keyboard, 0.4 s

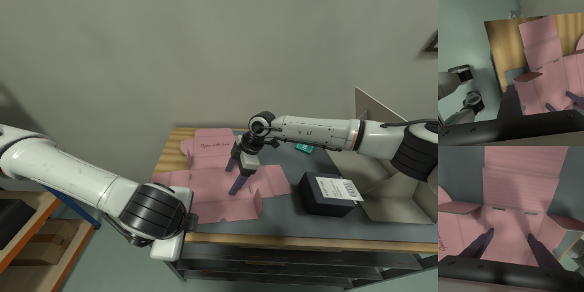R 44 495 360, -30 96 -3, 9 0 -100, 95. L -84 465 179, 4 96 28, 12 -28 95, 0. Base. Head 0 42. Camera 521, 0 67 74, 100 0 0

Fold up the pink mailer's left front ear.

L> a10 f5 s1 q9
